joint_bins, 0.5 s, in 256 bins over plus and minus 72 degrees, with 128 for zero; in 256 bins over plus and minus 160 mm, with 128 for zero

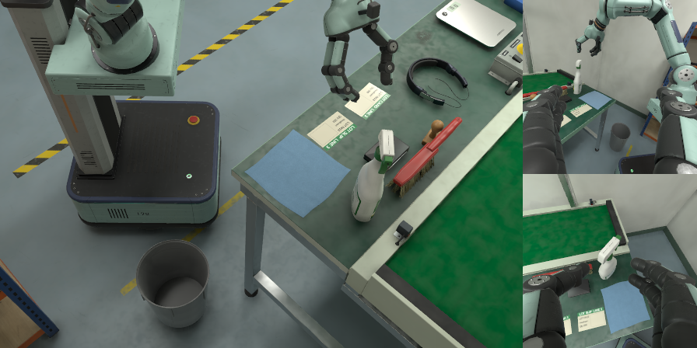R joints 39 20 49 104 124 -86 36, 618 -463 1099, 33 -57 -75, -88 -48 -2, 67, tips 0 -46 176, 15 44 178, -15 44 178. L joints 11 41 3 96 24 104 -64, 555 56 1068, -21 -98 -7, -95 19 25, 152, tips 0 92 177, 15 -91 178, -15 -91 178. Torso joints 468. Camera 367 -1194 1848, 4 56 -83, 100 -1 4

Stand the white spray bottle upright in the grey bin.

102 149 107 89 158 90 159 113 128 128 128 128 128 128 128 128 128 128 128 128 128 128 128 128 255 128 128 128 128 128 128 128 128 128 128
